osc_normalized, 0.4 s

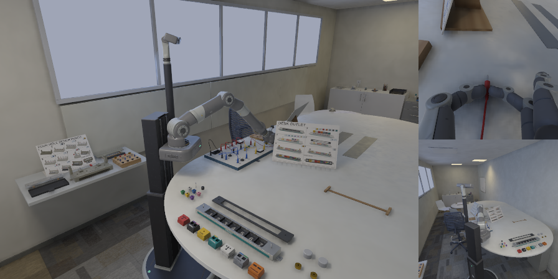R 664 630 15, 52 55 -65, 79 -60 13, 4, tips 0 -16 159, 30 106 172, 0 11 161, -30 117 164. Base. Camera 686 -1408 798, -27 90 -35, 96 28 -2

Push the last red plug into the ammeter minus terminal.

[0.000, -0.002, 0.048, 0.000, 0.000, 0.000, 1.00, 0.000, -0.040, 0.030, 0.000, -0.013, 0.013, 0.000, 0.061, 0.051, 0.000, -0.052, 0.032, 0.000, 0.000, 0.000]
